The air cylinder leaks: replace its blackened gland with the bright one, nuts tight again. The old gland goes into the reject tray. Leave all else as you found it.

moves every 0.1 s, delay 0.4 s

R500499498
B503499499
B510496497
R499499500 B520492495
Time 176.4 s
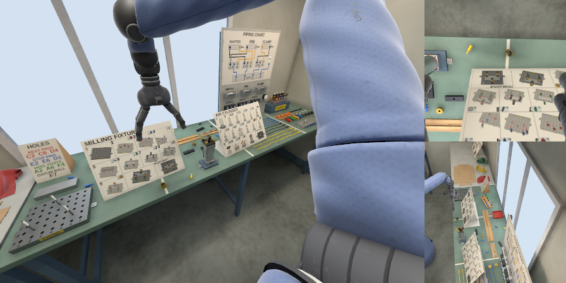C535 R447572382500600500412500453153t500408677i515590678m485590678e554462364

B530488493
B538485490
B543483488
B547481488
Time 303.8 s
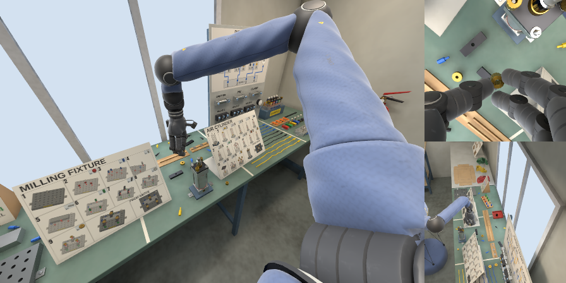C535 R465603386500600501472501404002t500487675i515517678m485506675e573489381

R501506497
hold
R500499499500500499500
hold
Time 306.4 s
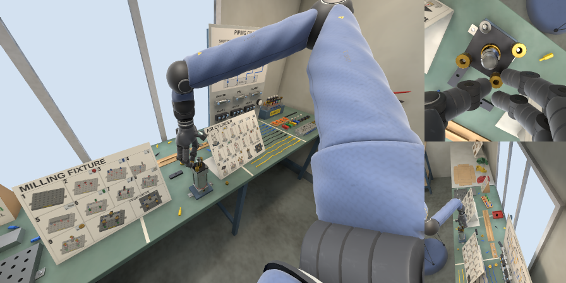C535 R474608375500600500458500409006t500483676i515517678m485507675e577488379

R507467499i500509500e516487488
R516473500m500510501e523491488
R525486501e530500491
R536497503e539509492
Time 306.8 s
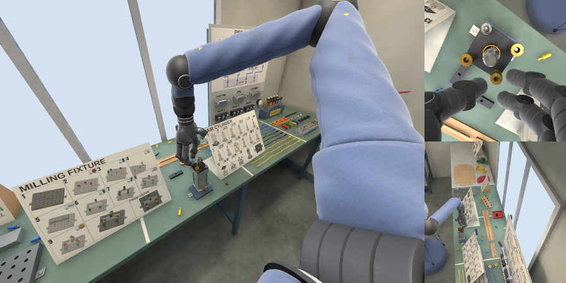C535 R475601375500600500458500409030t500472677i515527679m485521677e579485377

R545501505m500501500e547514490
R550502505e552517488
R550503504e552521488
R547508503e547524489
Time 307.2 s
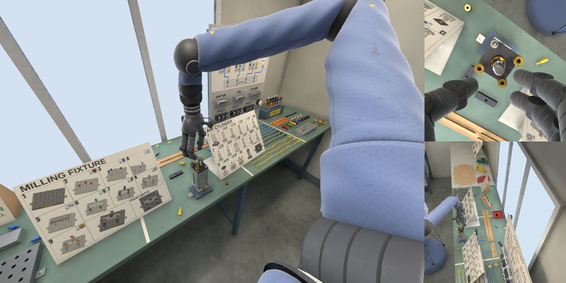C535 R485595376500600500458500409042t500467677i515531678m485531678e592484372

R541516503e540525491
R531528503e529527497
R520539502e518528504
R513547501e509528509
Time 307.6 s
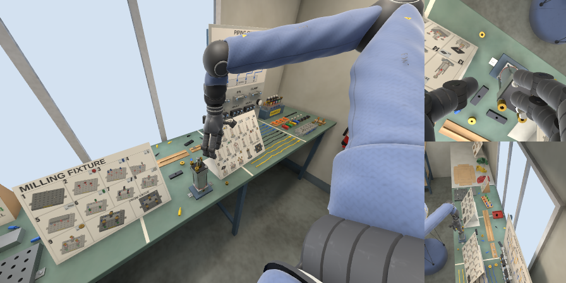C535 R506597378499600500458499409042t500467677i515531678m485531678e612492367

R509549500e506527510
R508550500501501500500e505528510
R507549500e505529509
R506548499e504526509
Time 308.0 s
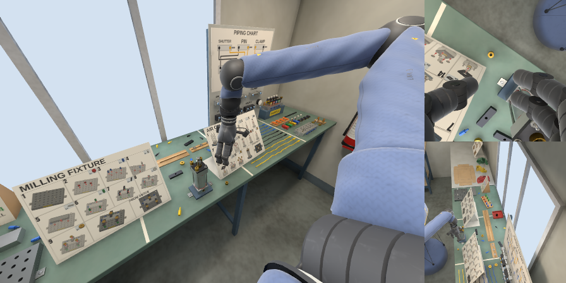C535 R516613380500600499458499409042t500467677i515531678m485531678e620503368

R504544499
R502533499
R500521499e504520505
R499509498e505515502
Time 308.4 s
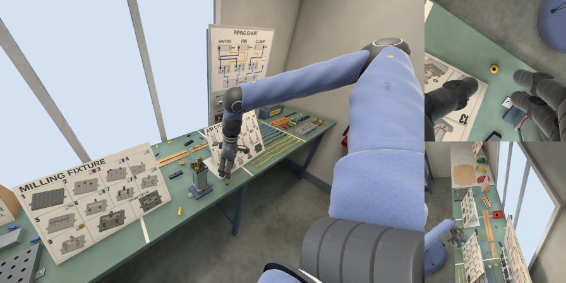C535 R519635380500600500457500410042t500467677i515531678m485531678e620513372

hold
hold
hold
hold
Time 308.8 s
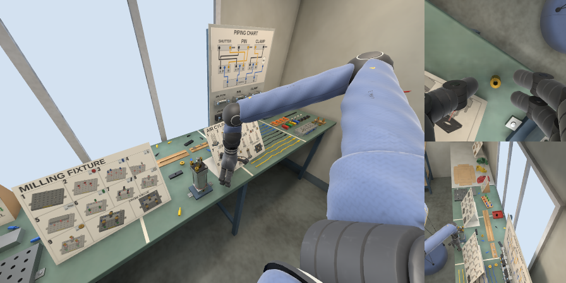C535 R520646380500600500457500410042t500467677i515531678m485531678e619520375

R500504499t500508500i500492500m500492500
R500509499t500512500i500488500m500488500
R500512498t500512500i500488500m500488500
R500512498t500512500i500488500m500488500e503517503
R499509499t500503499i500497499m500497499e507518502
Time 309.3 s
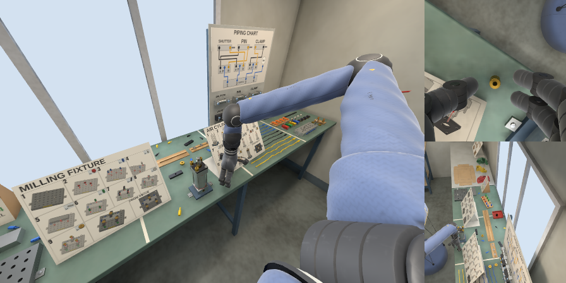C535 R520645380500600500457500410042t500467677i515531678m485531678e620520375

R500506499t500503500i500497500m500497500e505517501
R500502499t500502499i500498499m500498499
Rt500506498i500495499m500495499
Rt500509497i500493498m500493498
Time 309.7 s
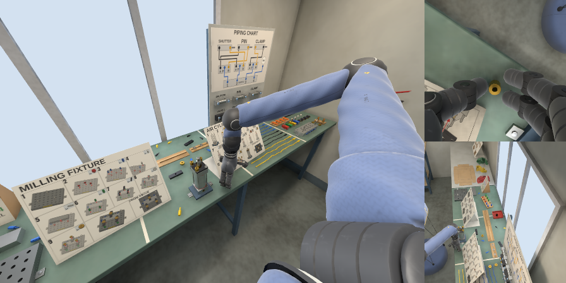C535 R520651380500600500457500410012t500482677i515517678m485517678e620526377

Rt500509497i500494498m500492498
Rm500492497
R499496499i500497499m500490497
R499490499
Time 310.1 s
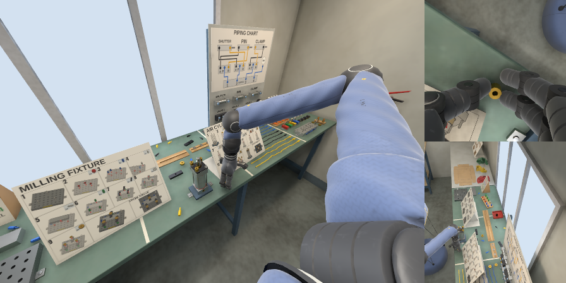C535 R520652380500600500457500410008t500484676i515514677m485516678e620528377

R499481499e505487494
R499467498500499500500e505481491
R498455498500497500500e507480489
R495448498500492500500e506479489
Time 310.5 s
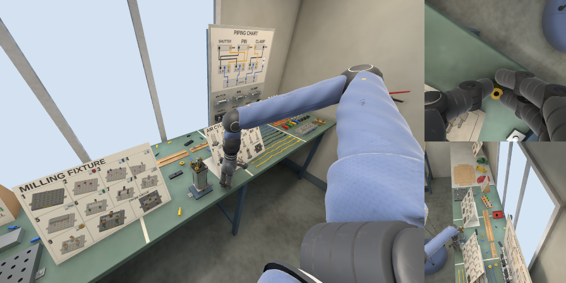C535 R520652380500600500457500410003t500487675i515508675m485516678e620527377

R493446497500488500500e502476489
R491446497499485499500e499475491
R488447497499484499500e496475493
R484450495500483499500e492474495
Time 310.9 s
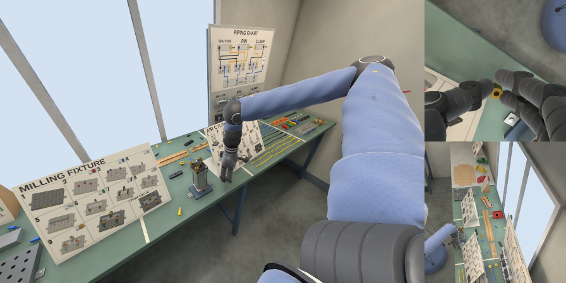C535 R520637380500600500460500408003t500487675i515508675m485516679e622518372

R477455492500483500500e484471497
R468467487500485499500t500506498m500489496e472467501
R460478484500487499500e462469506
R459490483499489500500e462479509
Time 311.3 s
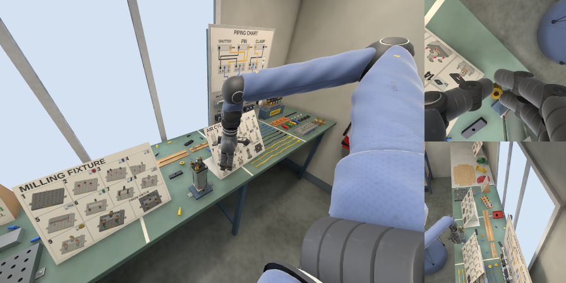C535 R515615379499600500481500402003t500487675i515508675m485516679e620506369

R465497486499492500500
R478504490500495501500
R490508495500498501500
R498506497
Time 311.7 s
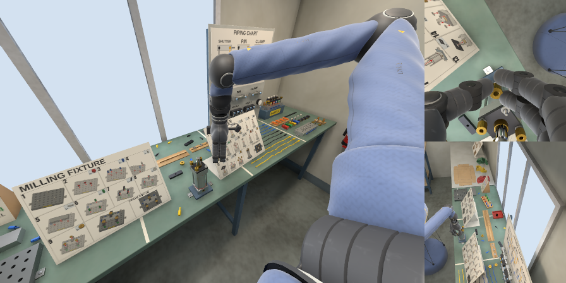C535 R501602374501600501503501400003t500486676i515507675m485516678e604492371

hold
hold
hold
R499499499
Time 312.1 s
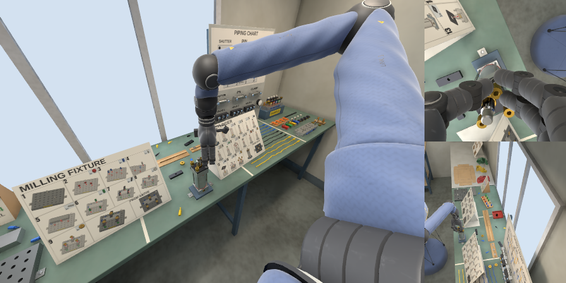C535 R494605371500600500509500400003t500486676i515507675m485516678e598491374

R499501500
R499503500
R500503499
R500503498
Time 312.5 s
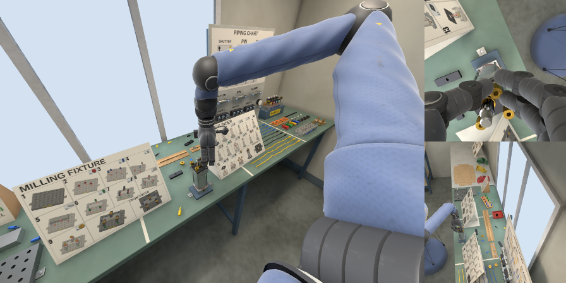C535 R494605371500600500509500400003t500486676i515507675m485516678e598492374

R500503498
R499502498
R499501499
Rm500488495
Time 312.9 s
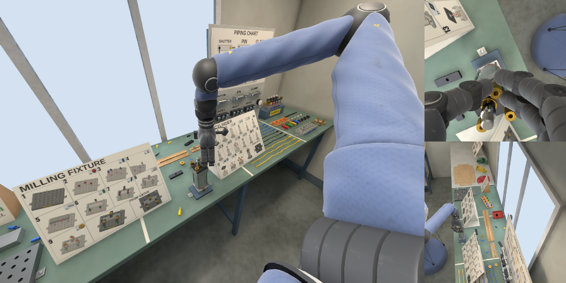C535 R494607371500600500509500400003t500486676i515507675m485516678e598493375

R500500498
hold
hold
hold
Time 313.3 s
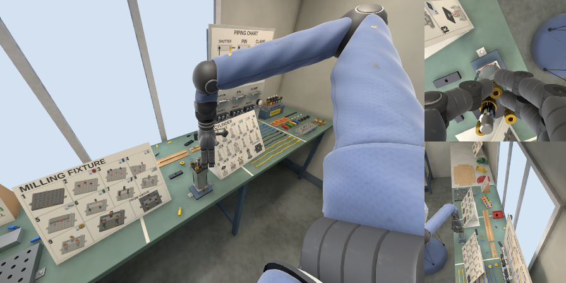C535 R493608371500600500509500400003t500486676i515507675m485516678e598493375

R499498499t500504499m500495498
Rt500501500m500499500
R499497499t500498500i500502500m500501500
R499496498t500497500i500503500m500502500
R499490499500499500500t500496499i500505500m500503499
R500485500500497500500t500492499i500510501m500508499e505494494
R499486503500492500500t500484500i500519502m500515500
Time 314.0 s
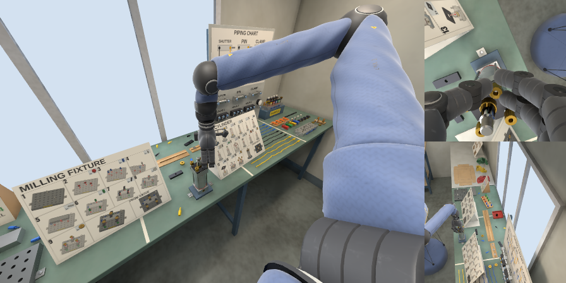C535 R494608371500600500509500400005t500485677i515508675m485516678e598493375

R499491506500487500500t500478501i500526503m500522501
R499497508500484500500t500475501i500529502m500525501
R499499509500482500500t500483500m500517500
R498500508500482500500i500512500
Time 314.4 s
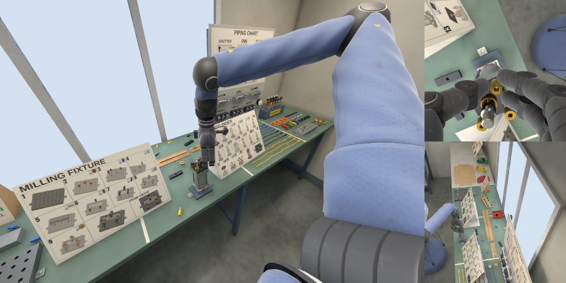C535 R494604372500600500512500401018t500478676i515515676m485522677e599491373

R498500508501483500500e500500500
R499503508501483500500e499501501
R499507507500485500500e500504503
R499513504500490500500
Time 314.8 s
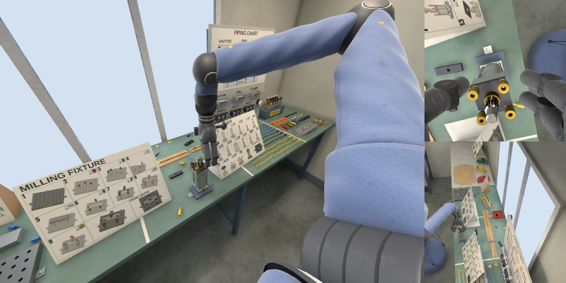C535 R493603376500600499536500407072t500452677i515545678m485547678e599491374

R499515502
R495510506
R488502508
R474499495
